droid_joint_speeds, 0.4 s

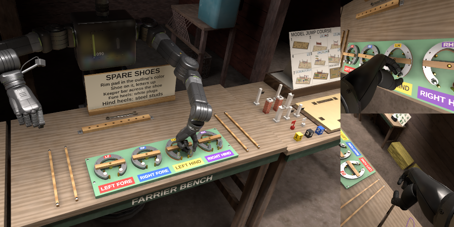R joints 90 66 -72 92 87 -71 6, 524 -357 301, 0 1 -100, 94 35 0, 10, tips 17 29 106, 17 65 108, 7 43 74, -10 40 66, -22 39 59. L joints 73 18 -71 38 83 -93 -122, 582 224 59, 29 24 -93, 71 60 38, 17, tips 16 -31 124, 24 -63 125, 5 -63 125, -10 -42 59, -22 -41 53. Torso joints 379. Base. Camera 1366 -294 920, -72 37 -59, 41 91 7

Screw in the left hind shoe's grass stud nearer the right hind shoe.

[0.00, 0.00, 0.00, 0.00, 0.00, 0.00, 0.00, 0.90, 0.000, 0.000, 0.000, 0.000, 0.000, 0.000, 0.000, 0.000, 0.000, 0.000, 0.000, 0.000, 0.000, 0.000, 0.000, -0.09, 0.22, 0.09, 0.33, -0.04, 0.49, 2.19, 0.82, 0.000, 0.000, 0.000, 0.002, 0.003, 0.002, 0.003, 0.002, 0.000, 0.000, 0.001, 0.009, 0.000, 0.003, 0.012, 0.000, 0.000, 0.000, 0.000]
